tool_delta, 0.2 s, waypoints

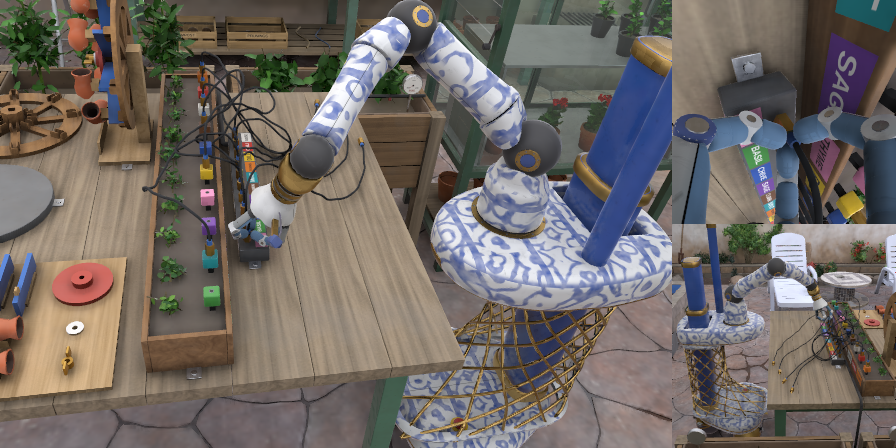R -105 753 871, -45 88 16, -80 -47 36, 9, tips 0 -7 128, 12 10 132, -11 9 128. Base. Camera 805, 6 63 77, 100 -9 0

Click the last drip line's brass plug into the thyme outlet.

R495496518502499500499t500513491i474482476m524483482 B500500500
